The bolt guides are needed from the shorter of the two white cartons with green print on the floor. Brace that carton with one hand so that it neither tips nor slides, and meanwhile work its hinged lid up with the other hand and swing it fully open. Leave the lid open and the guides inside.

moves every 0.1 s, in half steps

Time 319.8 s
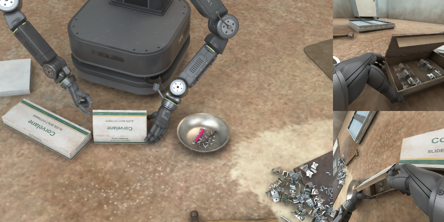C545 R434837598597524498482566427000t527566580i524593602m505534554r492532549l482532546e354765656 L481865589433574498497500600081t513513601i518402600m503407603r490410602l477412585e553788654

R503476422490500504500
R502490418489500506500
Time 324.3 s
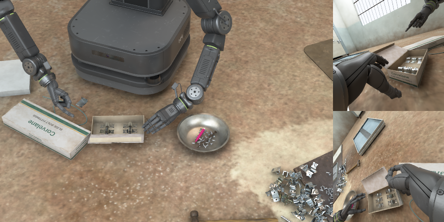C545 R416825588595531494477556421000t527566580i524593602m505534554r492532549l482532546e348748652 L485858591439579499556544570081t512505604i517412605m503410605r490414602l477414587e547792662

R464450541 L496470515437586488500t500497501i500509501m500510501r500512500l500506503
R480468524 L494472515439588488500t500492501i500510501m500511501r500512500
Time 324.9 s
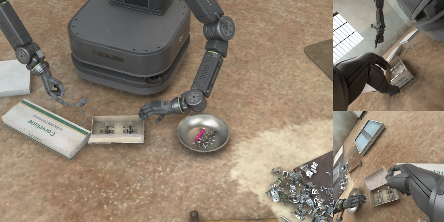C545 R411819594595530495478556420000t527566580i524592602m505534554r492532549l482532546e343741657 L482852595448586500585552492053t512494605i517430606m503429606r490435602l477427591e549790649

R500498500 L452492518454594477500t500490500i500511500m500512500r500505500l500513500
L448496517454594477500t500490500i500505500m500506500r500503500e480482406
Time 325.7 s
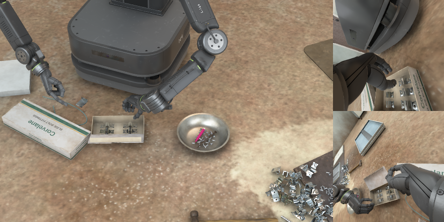C545 R411819594595530495478557420000t527566580i524592602m505534554r492532549l482532546e343741657 L467854600466594500532512406023t513479604i517444605m503443605r490442602l477440592e539782617

L469526507476566492500e434476432
L478534504485544494500t500501500e444490457
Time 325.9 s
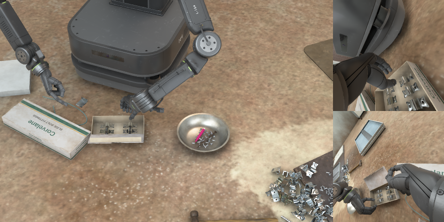C545 R411819594595530495478557420000t527566580i524592602m505534554r492532549l482532546e343741657 L465855600467595500517506402022t513478605i517444605m504443605r490442602l477441592e533780611

L484538503491524497500
L490536500496512499500
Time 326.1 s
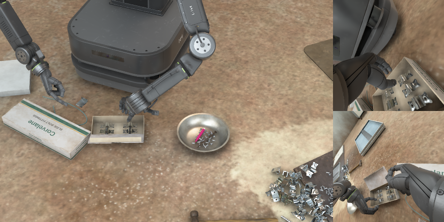C545 R411819594595530495478556420000t527566580i524592602m505534554r492532549l482532546e343741657 L463859601469595500504501400023t513478605i517443605m504443605r490442602l477441592e529779609

L494528499t500496500i500502500m500502500r500503500l500503500
Lt500495500i500504500m500504500r500505500l500505500
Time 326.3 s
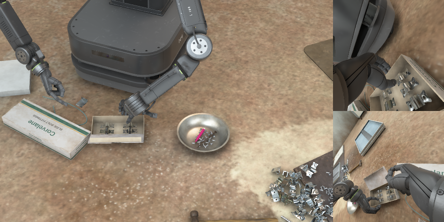C545 R411819594595530495478556420000t527566580i524592602m505534554r492532549l482532546e343741657 L462861601469595500502500400022t513478605i517443605m504443605r490442602l477441592e527780609

L498508500t500495500r500505500l500505500
Lt500495500i500499500m500499500r500505500l500505500
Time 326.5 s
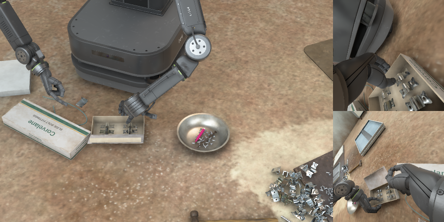C545 R411819594595530495478556420000t527566580i524592602m505534554r492532549l482532546e343741657 L462862601469595500501500400016t513474605i517446605m504446605r490446602l477445592e527781609

Lt500496500m500497500r500505500l500505500
Lt500496500r500500499l500505500
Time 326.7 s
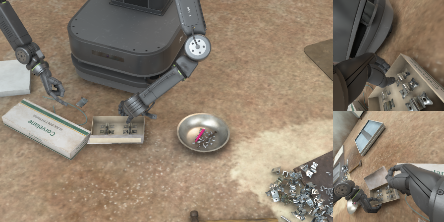C545 R411819594595530495478556420000t527566580i524592602m505534554r492532549l482532546e343741657 L462862601469595500501500400015t513472605i517444605m503444605r490448603l477448592e526781609

Lt500495500r500499500l500505500
Lt500495500l500505500
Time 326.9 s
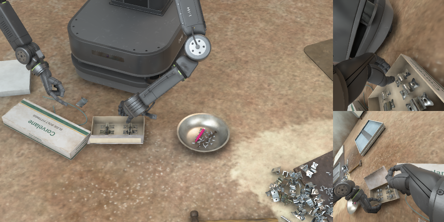C545 R411819594595530495478557420000t527566580i524592602m505534554r492532549l482532546e343741657 L462862601469595500501500400014t513469605i517443605m503443605r490447602l477451592e526781609

Lt500495500l500505500
Lt500496500l500503500
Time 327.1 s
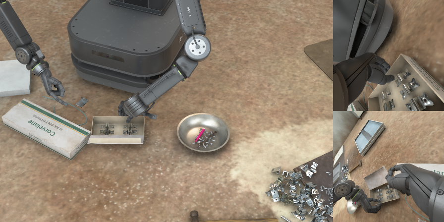C545 R411819594595530495478557420000t527566580i524592602m505534554r492532549l482532546e343741657 L462862601469595500502500400011t513466605i517443605m503443605r490447602l477454592e526781609

Lt500496499i500503500m500502500r500501499l500493500
Lt500498500i500502500r500503500l500498500
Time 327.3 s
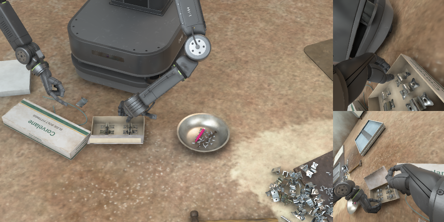C545 R411819594595530495478556420000t527566580i524592602m505534554r492532549l482532546e343741657 L462862601469595500502500400008t513464605i517444605m503443605r490447602l477454592e526781609

Li500505500m500505500r500505500l500503500
Li500505500m500505500r500505500
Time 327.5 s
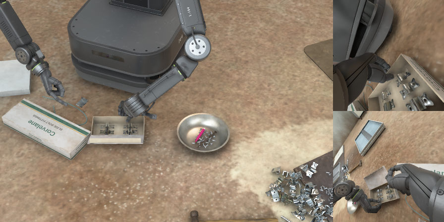C545 R411819594595530495478557420000t527566580i524592602m505534554r492532549l482532546e343741657 L462862601469595500502500400005t513463605i517446605m503445605r489448603l477452592e526781609

Li500505500m500505500r500500499
Li500505500m500505500
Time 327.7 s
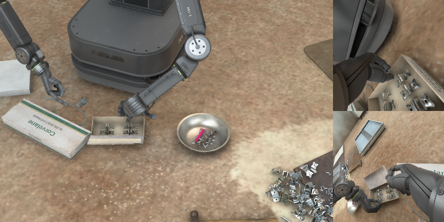C545 R411819594595530495478556420000t527566580i524592602m505534554r492532549l482532546e343741657 L462862601469595500501500400002t513464605i517449605m504449605r489450602l477456592e526781609

Li500505500m500505500
Lt500498499i500501500m500500499l500497500
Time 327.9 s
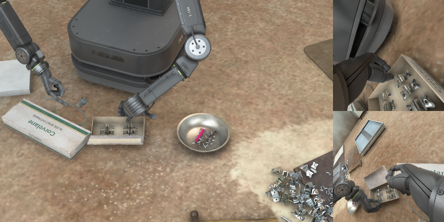C545 R411819594595530495478556420000t527566580i524592602m505534554r492532549l482532546e343741657 L462862601469595500502500400001t513464605i517451606m503450606r489449602l477457592e526781609

Lt500492497i500502498m500500499
Lt501488496i500504498m500501499
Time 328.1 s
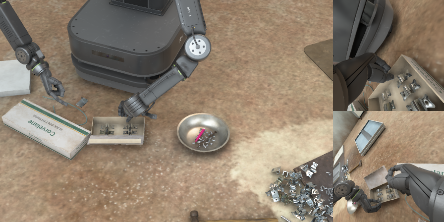C545 R411819594595530495478556420000t527566580i524592602m505534554r492532549l482532546e343741657 L462862601469595500502500400001t513463605i517451606m503450605r489448602l477454592e526781609

Lt501487495i500506498m500503499
Lt501489496i500507498
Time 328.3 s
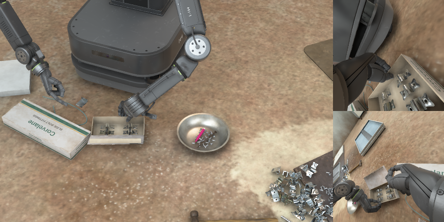C545 R411819594595530495478556420000t527566580i524592602m505534554r492532549l482532546e343741657 L462862601469595500502500400000t513461604i518450605m503450605r489448602l477453592e526781609

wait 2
L499498496500494500500
L500498490500490500500
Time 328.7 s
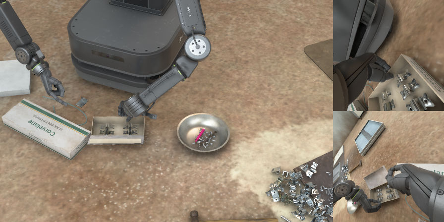C545 R411819594595530495478556420000t527566580i524592602m505534554r492532549l482532546e343741657 L462862600469595499503500400000t513461604i518450605m503450605r489448602l477453592e526781609

L501498480500480500500
L501498469500472500500
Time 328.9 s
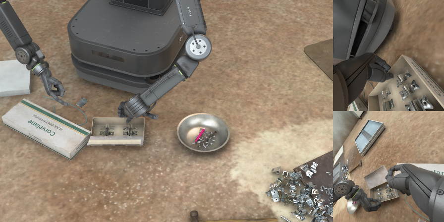C545 R411819594595530495478557420000t527566580i524592602m505534554r492532549l482532546e343741657 L462862599469595498508500400000t513462604i518451605m503449605r489448602l477453592e527781609

L501496459500462500500
L502498451500456500500
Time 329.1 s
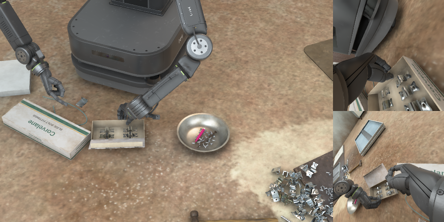C545 R411819594595530495478556420000t527566580i524592602m505534554r492532549l482532546e343741657 L462862596470595496515500401000t513462604i518451605m503449605r489448602l477453592e528781609

L503498445498452500500
L504498442498450500500
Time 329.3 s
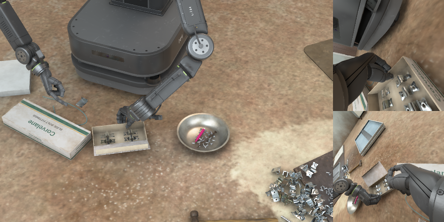C545 R411819594595530495478557420000t527566580i524592602m505534554r492532549l482532546e343741657 L462862591471595491531500405000t513462604i518451605m503449605r489448602l477453592e528781610

L508498440500448500500
L512498437500448500500
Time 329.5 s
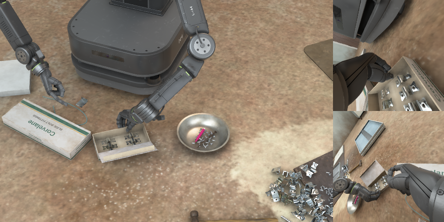C545 R411819594595530495478557420000t527566580i524592602m505534554r492532549l482532546e343741657 L463862586472595487544500410000t513462604i518451605m503449605r489448602l477453592e529781610

L513498435500448500500
L515498435498448500500
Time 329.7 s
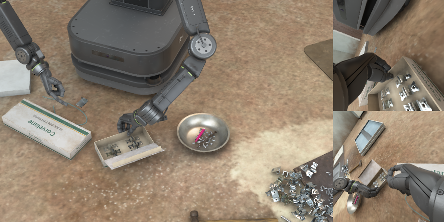C545 R411819594595530495478557420000t527566580i524592602m505534554r492532549l482532546e343741657 L464862581474595483556500417000t513462604i518451605m503449605r489448602l477453592e530781610

L519498434498448500500
L521498434498448500500e510494500
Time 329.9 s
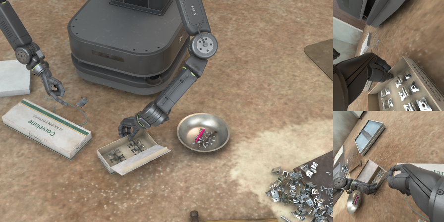C545 R411819594595530495478557420000t527566580i524592602m505534554r492532549l482532546e343741657 L465862577477595480564500423000t513462604i518451605m503449605r489448602l477453592e531781611

L525498431498448500500e508494499
L527498431498448500500e508494497
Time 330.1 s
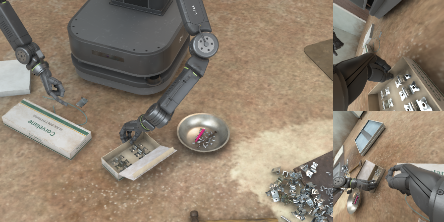C545 R411819594595530495478557420000t527566580i524592602m505534554r492532549l482532546e343741657 L467862570480595476577500436000t513462604i518451605m503449605r489448602l477453592e532780611

L531498430500448500500
L533498430500448500500
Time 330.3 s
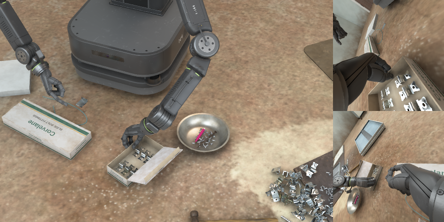C545 R411819594595530495478557420000t527566580i524592602m505534554r492532549l482532546e343741657 L470862564484595474585500447000t513462604i518451605m503449605r489448602l477453592e532780611

L535498429500448500500
L539498429498448500500
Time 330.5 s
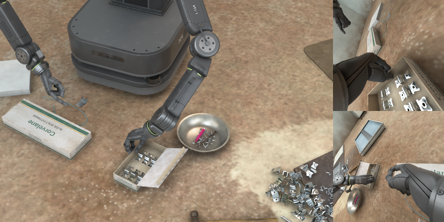C545 R411819594595530495478557420000t527566580i524592602m505534554r492532549l482532546e343741657 L472862559488595472591500460000t513462604i518451605m503449605r489448602l477453592e532780610

L543498428498448500500
L543498430498448500500
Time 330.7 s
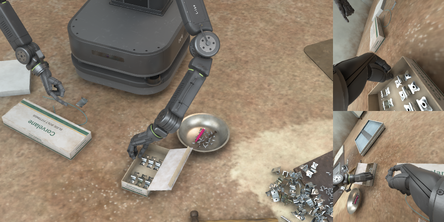C545 R411819594595530495478556420000t527566580i524592602m505534554r492532549l482532546e343741657 L476862553492595471596500473000t513462604i518451605m503449605r489448602l477453592e532780610

L542498436498452500500t503490496m500504498r500502500
L539498445498458500500
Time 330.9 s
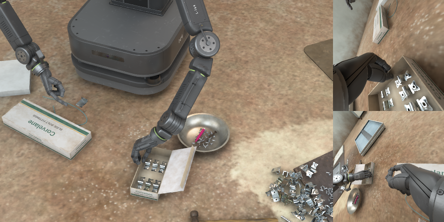C545 R411819594595530495478556420000t527566580i524592602m505534554r492532549l482532546e343741657 L478862549494595470598500483000t513462604i518451605m503449605r489448602l477453592e532780610

L531498456500468500500
L523498468500476500500
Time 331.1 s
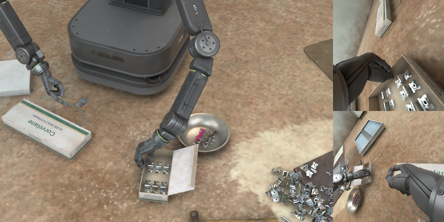C545 R411819594595530495478556420000t527566580i524592602m505534554r492532549l482532546e343741657 L481862545497595469600500493000t513462604i518451605m503450605r489449602l477453592e532779610

L515498481
hold
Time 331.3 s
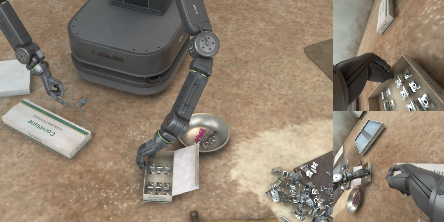C545 R411819594595530495478557420000t527566580i524592602m505534554r492532549l482532546e343741657 L483862543499595470600500498000t514462604i518451605m503450605r489449602l477453592e531779610

hold
hold
L500498500
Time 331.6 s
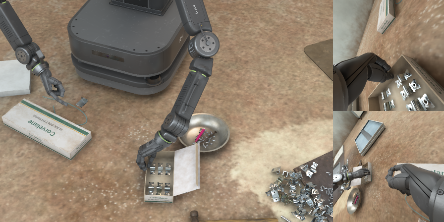C545 R411819594595530495478557420000t527566580i524592602m505534554r492532549l482532546e343741657 L483862543499595469600500499000t513462604i518451605m503450605r489449602l477453592e532779610

Lt501490496r500502499
Lt501492497i499505498m500503499r500501500
Lt500497499i500502500m500501500
L500500500t500501500i500499500m500499500r500499500
Lt500501500i500499500m500498500r500498500l500498500
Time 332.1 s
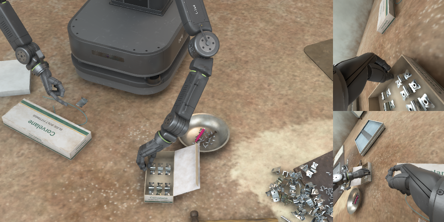C545 R411819594595530495478557420000t527566580i524592602m505534554r492532549l482532546e343741657 L483862543499595469600500499000t513463605i518450606m503450605r489449602l477453592e531779610

L500496500t500499500i500501500m500500499r500499500l500499500
L500490500t501500500i500500499m500499500r500499500l500499500
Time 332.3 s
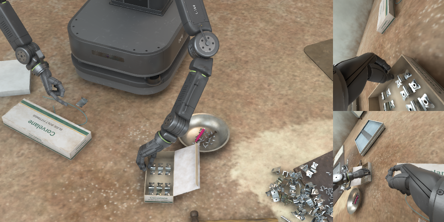C545 R411819594595530495478557420000t527566580i524592602m505534554r492532549l482532546e343741657 L483862543499595469600500499002t513464605i518449606m503448605r489448602l477453592e531779610

L500482502t500502500i500498500m500498500r500497500l500498500
L500466502t500512499i500491499m500492500r500492500l500493500
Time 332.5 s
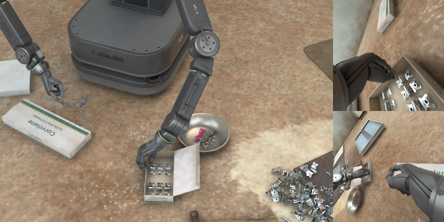C545 R411819594595530495478557420000t527566580i524592602m505534554r492532549l482532546e343741657 L483861543499595469600500499003t514464605i518449605m503448605r489447602l477452592e532779610

L499452504t500508499i500497500m500498500r500498500l500496500
L498434512t500510500i500494500m500494500r500495500l500493500e556456497
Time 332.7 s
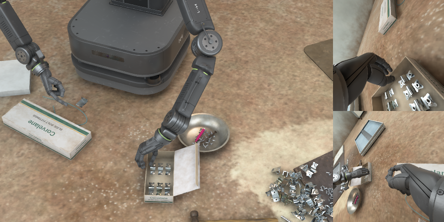C545 R411819594595530495478557420000t527566580i524592602m505534554r492532549l482532546e343741657 L483858543500595469600500499015t513471604i518444605m503444605r489443602l477447592e535777610

L498420525r500496500l500495500
L498406539t499510500i500491500m500490500r500490500l500490500
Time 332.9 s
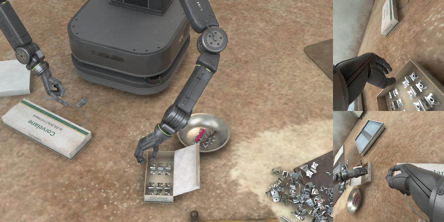C545 R411819594595530495478557420000t527566580i524592602m505534554r492532549l482532546e343741657 L483853544500595469600500499021t513475604i518442605m503441605r489441602l477444592e540773609

L499400553t499505500i500496500m500495500r500495500l500495500
L498398559t500508500i500493500m500492500r500492500l500492500
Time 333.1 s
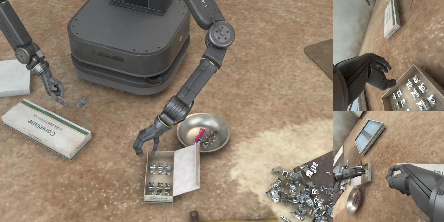C545 R411819594595530495478557420000t527566580i524592602m505534554r492532549l482532546e343741657 L483847546500595469600500499028t513479604i518438605m503437605r489436602l477440592e547768610

L498402557t500511500i500490500m500489500r500490500l500490500
L498420547t500514500i500488500m500487500r500488500l500487500
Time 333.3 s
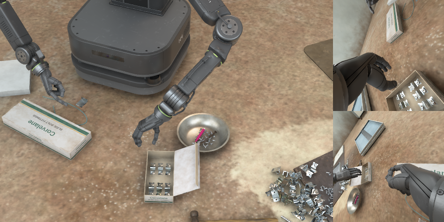C545 R411819594595530495478556420000t527566580i524592602m505534554r492532549l482532546e343741657 L483837552500595469600500499039t513484604i518433605m503431605r489431602l477434592e552763611

L498440537t500510500i500492500m500492500r500493500
L500464522500500500500i500498500m500499500r500498500
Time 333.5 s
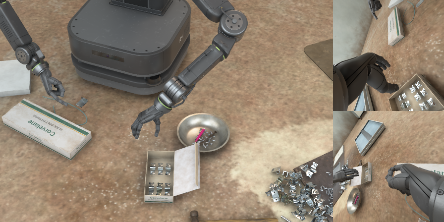C545 R411819594595530495478556420000t527566580i524592602m505534554r492532549l482532546e343741657 L483832555500595469600500499055t513492605i518426605m503424605r489424602l477426592e556759612

Lm500503500r500502500
Lr500503500
